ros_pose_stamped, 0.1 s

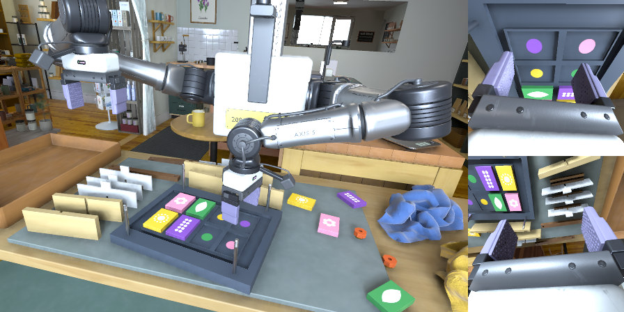R 460 -299 311, 0 0 -100, 0 -100 0, 94. L 423 21 91, 0 0 -100, 94 -34 0, 84. Base. Camera 967 102 454, -90 -17 -39, -21 98 6
right_pose: {position: {x: 0.4598, y: -0.2994, z: 0.3109}, orientation: {x: -1.000, y: 0.000, z: 0.000, w: 0.000}}
right_gripper: {position: 0.0940}
left_pose: {position: {x: 0.4229, y: 0.0209, z: 0.0915}, orientation: {x: 0.820, y: 0.573, z: 0.000, w: 0.001}}
left_gripper: {position: 0.0841}
base: {forward: 0.0000, left: 0.0000, turn_left: 0.000}

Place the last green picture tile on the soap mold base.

right_pose: {position: {x: 0.4598, y: -0.2994, z: 0.3113}, orientation: {x: -1.000, y: 0.000, z: 0.000, w: 0.000}}
left_pose: {position: {x: 0.4435, y: 0.0785, z: 0.0875}, orientation: {x: 0.846, y: 0.533, z: 0.000, w: 0.001}}
